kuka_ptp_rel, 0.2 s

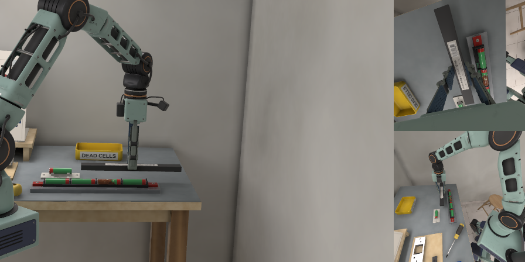R joints 12 29 16 92 -9 60 53, 547 -2 67, -1 0 -100, -73 -69 1, 32. Torso joints 222. Base. Camera -875 -1145 566, 82 53 -22, 56 -83 6

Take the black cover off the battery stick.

PTP_REL {A1 -0.49, A2 2.41, A3 -0.61, A4 0.01, A5 -0.57, A6 -2.40, A7 0.27}
GRIP(0.0)
